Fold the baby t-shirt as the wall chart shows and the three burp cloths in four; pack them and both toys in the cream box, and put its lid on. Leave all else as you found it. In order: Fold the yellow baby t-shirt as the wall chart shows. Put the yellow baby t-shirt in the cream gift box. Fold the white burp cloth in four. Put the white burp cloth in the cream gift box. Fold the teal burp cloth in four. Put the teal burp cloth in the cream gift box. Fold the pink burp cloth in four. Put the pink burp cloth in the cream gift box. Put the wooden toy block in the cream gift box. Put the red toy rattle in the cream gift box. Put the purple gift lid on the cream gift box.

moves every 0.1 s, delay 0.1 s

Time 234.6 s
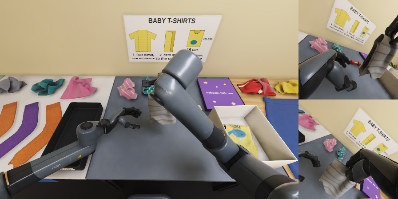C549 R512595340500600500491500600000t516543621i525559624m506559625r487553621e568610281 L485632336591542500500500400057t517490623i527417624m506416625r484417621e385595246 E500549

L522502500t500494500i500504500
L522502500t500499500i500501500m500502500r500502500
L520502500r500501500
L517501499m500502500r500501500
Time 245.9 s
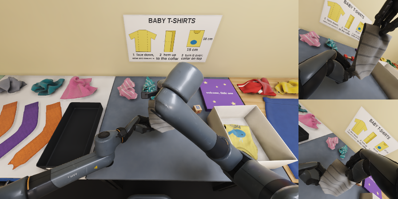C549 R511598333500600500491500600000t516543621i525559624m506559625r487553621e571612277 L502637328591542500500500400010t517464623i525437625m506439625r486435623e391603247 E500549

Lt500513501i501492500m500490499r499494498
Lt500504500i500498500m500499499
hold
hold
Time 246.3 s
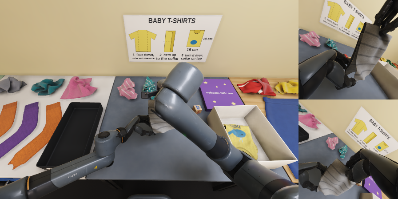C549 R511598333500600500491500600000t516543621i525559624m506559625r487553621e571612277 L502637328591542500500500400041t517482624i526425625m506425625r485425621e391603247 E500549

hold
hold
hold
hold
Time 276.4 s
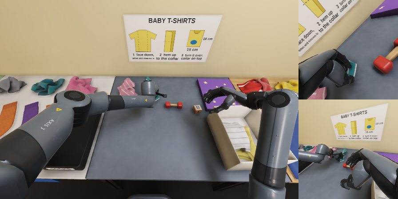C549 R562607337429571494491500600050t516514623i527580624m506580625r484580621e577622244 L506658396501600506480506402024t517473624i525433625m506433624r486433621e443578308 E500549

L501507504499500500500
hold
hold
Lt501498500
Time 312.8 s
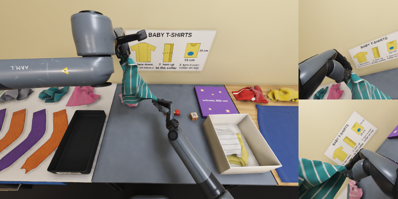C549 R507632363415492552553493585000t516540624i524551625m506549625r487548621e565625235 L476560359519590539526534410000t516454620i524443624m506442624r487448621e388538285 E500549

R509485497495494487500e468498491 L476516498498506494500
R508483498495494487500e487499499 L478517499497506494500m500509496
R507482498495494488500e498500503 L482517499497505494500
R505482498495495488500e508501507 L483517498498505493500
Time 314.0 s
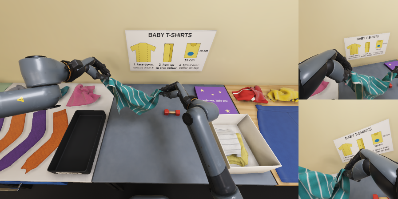C549 R514609359417547530522477595000t516541623i524551625m506550625r487548621e566625239 L453584355554581522512519403000t516454620i524444624m506442624r487448621e374535251 E500549

R501477497501494486500 L488523497497504491500
R501476497501494486500 L490523497497504491500
R500477496502494486500 L492524497497505491500
R500478496502494486500 L492524497498505491500
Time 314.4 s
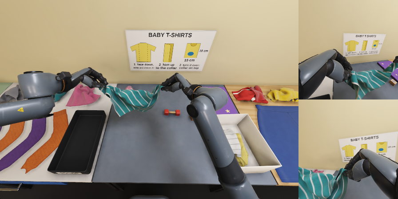C549 R515599357427563525508472596000t516541623i524551625m506550625r487548621e574623248 L448594354566574515507513401000t516454620i524444624m506442624r487448621e374537249 E500549

R499478496502494486500 L494525497498504491500
R499479496502494487500 L496525497497504492500
R498481495503495488500 L499523498497503493500
R498482495505497489500 L502523498498501494500
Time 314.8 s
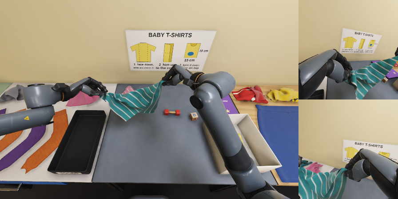C549 R515590355439577521493469595000t516542623i524551625m506550625r487548621e580618259 L446604352576565507502509400000t516454620i524444624m506442624r487448621e373545250 E500549

R496482495506498489500 L506524497498500494500e499530501
R494482494505498490500 L508524497498500495500
R492482495505498490500 L510525497498500495500
R491483495505497489500 L513525498498500495500
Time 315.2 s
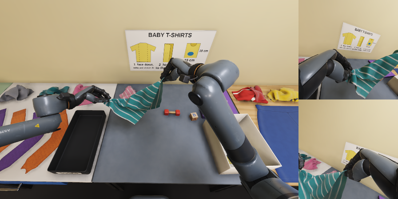C549 R514583353451584525484463592000t516542623i524551625m506550625r487548621e583614267 L448614351581558504501506400000t516454620i524444624m506442624r487448621e372556251 E500549

R491484495506497489500 L516525498498500495500
R491485495506498490500 L518525498498500495500
R491486495505498491500 L518523498498500495500
R491488496504498492500 L516519498498500495500
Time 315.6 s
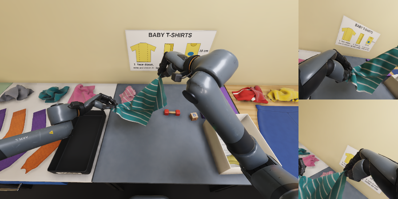C549 R510576351464588531475459588000t515542623i524551625m506550625r487548621e584608275 L455625350585552502501503400000t516454620i524444624m506442624r487448621e374569253 E500549

R493491497503499494500 L512515499
R496494498502499496500 L509511499499500498500
R498497498 L505506499
hold
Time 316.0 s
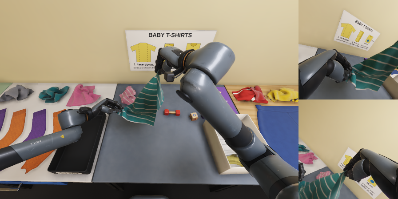C549 R507572350472589535469457585000t515542623i524551625m506550625r487548621e584605281 L461633350588547501501500400000t516454620i524444624m506442624r487448621e377578254 E500549

L500499500
R500500500
hold
hold
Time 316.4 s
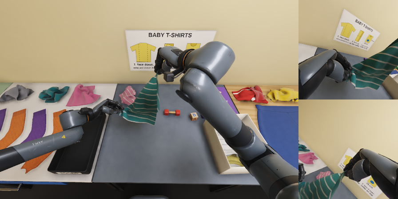C549 R507572349472589535469457585000t515542623i524551625m506550625r487548621e583605281 L461633350588547501501500400000t516454620i524444624m506442624r487448621e377578254 E500549

hold
hold
hold
hold
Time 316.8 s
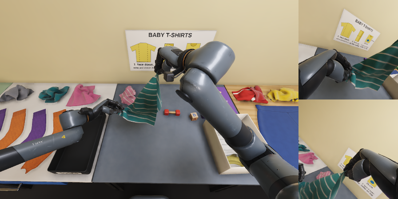C549 R507572349472589535469457585000t515542623i524551625m506550625r487548621e583605281 L461633350588547501501500400000t516454620i524444624m506442624r487448621e377578254 E500549

hold
hold
hold
Lt504484492i499512494m500505497r500496501
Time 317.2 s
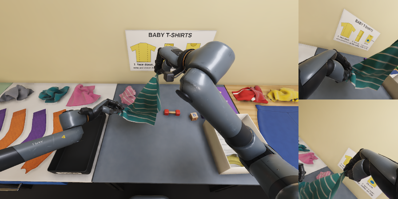C549 R507572349472589535469457585000t515542623i524551625m506550625r487548621e583605281 L461633350588547501501500400000t516454620i524444624m506442624r487448621e377578254 E500549

Lt502506501i500496500m500492500r499485501
Lt501528504i502482501m500481501r498475500
Lt501533504i502477501r498480500
Lt500526501m500486500r499490499
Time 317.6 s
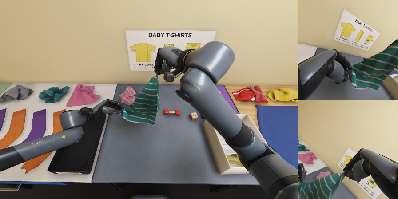C549 R507572349472589535469457585000t515542623i524551625m506550625r487548621e583605281 L461632350588547501501500400010t517462622i525438624m506434624r486434622e377578254 E500549

Lt500511500r499494499
Li500498500
hold
hold
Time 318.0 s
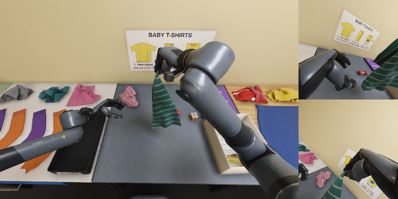C549 R507572349472589535469457585000t515542623i524551625m506550625r487548621e583605281 L461632350588547501501500400051t517487624i527420625m506420624r484420621e377578254 E500549

hold
hold
hold
hold
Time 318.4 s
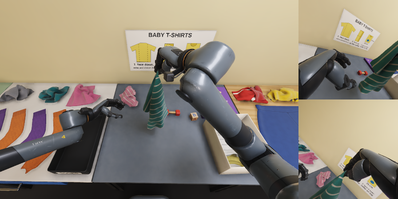C549 R507572349472589535469457585000t515542623i524551625m506550625r487548621e583605281 L461633350588547501501500400051t517487624i527420625m506420624r484420621e377578254 E500549

hold
hold
hold
hold
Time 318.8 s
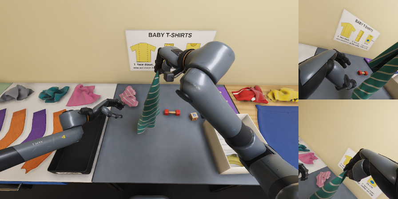C549 R507572349472589535469457585000t515542623i524551625m506550625r487548621e583605281 L461633350588547501501500400051t517487624i527420625m506420624r484420621e377578254 E500549

hold
hold
hold
hold
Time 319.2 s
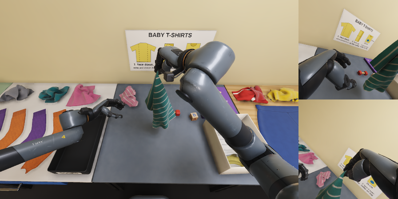C549 R507572349472589535469457585000t515542623i524551625m506550625r487548621e583605281 L461632350588547501501500400051t517487624i527420625m506420624r484420621e377578254 E500549

hold
hold
hold
hold
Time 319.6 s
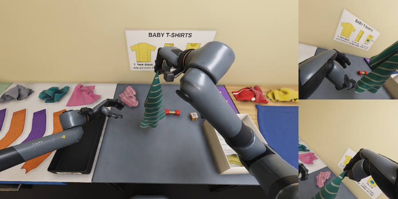C549 R507572349472589535469457585000t515542623i524551625m506550625r487548621e583605281 L461633350588547501501500400051t517487624i527420625m506420624r484420621e377578254 E500549

hold
hold
hold
hold
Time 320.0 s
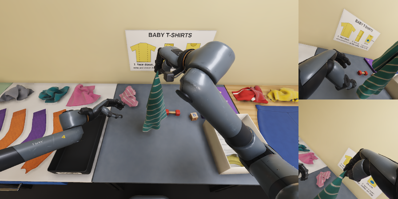C549 R507572349472589535469457585000t515542623i524551625m506550625r487548621e583605281 L461632350588547501501500400051t517487624i527420625m506420624r484420621e377578254 E500549

hold
hold
hold
hold
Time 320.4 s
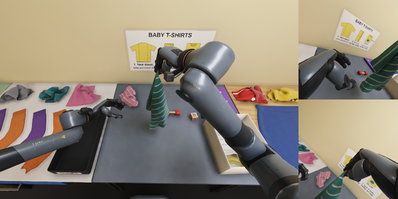C549 R507572349472589535469457585000t515542623i524551625m506550625r487548621e583605281 L461632350588547501501500400051t517487624i527420625m506420624r484420621e377578254 E500549

hold
hold
hold
hold
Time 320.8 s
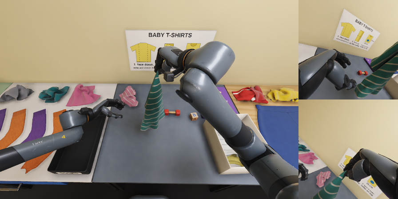C549 R507572349472589535469457585000t515542623i524551625m506550625r487548621e583605281 L461632350588547501501500400051t517487624i527420625m506420624r484420621e377578254 E500549

hold
hold
hold
hold
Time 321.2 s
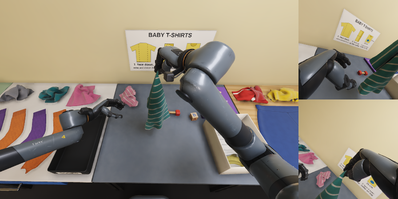C549 R507572349472589535469457585000t515542623i524551625m506550625r487548621e583605281 L461633350588547501501500400051t517487624i527420625m506420624r484420621e377578254 E500549

hold
hold
hold
hold
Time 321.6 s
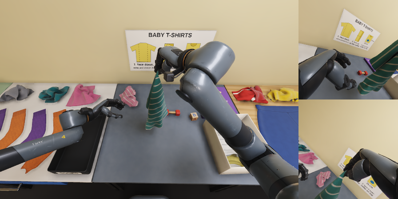C549 R507572349472589535469457585000t515542623i524551625m506550625r487548621e583605281 L461632350588547501501500400051t517487624i527420625m506420624r484420621e377578254 E500549

hold
hold
hold
hold
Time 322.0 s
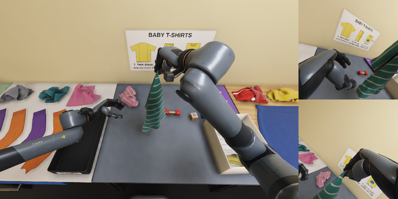C549 R507572349472589535469457585000t515542623i524551625m506550625r487548621e583605281 L461632350588547501501500400051t517487624i527420625m506420624r484420621e377578254 E500549

hold
hold
hold
hold
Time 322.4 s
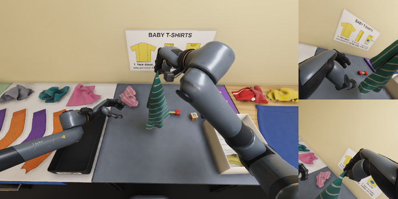C549 R507572349472589535469457585000t515542623i524551625m506550625r487548621e583605281 L461632350588547501501500400051t517487624i527420625m506420624r484420621e377578254 E500549

hold
hold
hold
hold
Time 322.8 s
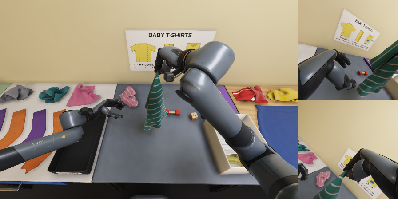C549 R507572349472589535469457585000t515542623i524551625m506550625r487548621e583605281 L461633350588547501501500400051t517487624i527420625m506420624r484420621e377578254 E500549

hold
hold
hold
hold
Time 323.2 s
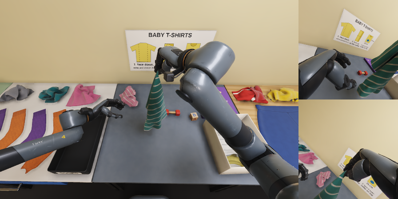C549 R507572349472589535469457585000t515542623i524551625m506550625r487548621e583605281 L461632350588547501501500400051t517487624i527420625m506420624r484420621e377578254 E500549

hold
hold
hold
hold
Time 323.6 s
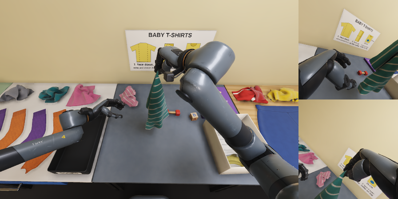C549 R507572349472589535469457585000t515542623i524551625m506550625r487548621e583605281 L461632350588547501501500400051t517487624i527420625m506420624r484420621e377578254 E500549

hold
hold
hold
hold
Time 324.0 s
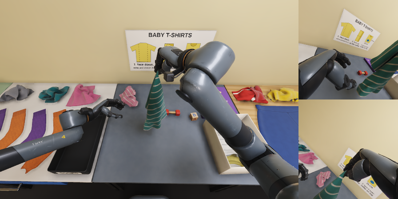C549 R507572349472589535469457585000t515542623i524551625m506550625r487548621e583605281 L461632350588547501501500400051t517487624i527420625m506420624r484420621e377578254 E500549

hold
hold
hold
hold
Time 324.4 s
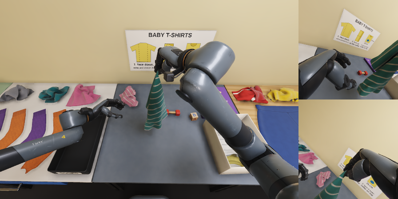C549 R507572349472589535469457585000t515542623i524551625m506550625r487548621e583605281 L461632350588547501501500400051t517487624i527420625m506420624r484420621e377578254 E500549

hold
hold
hold
hold
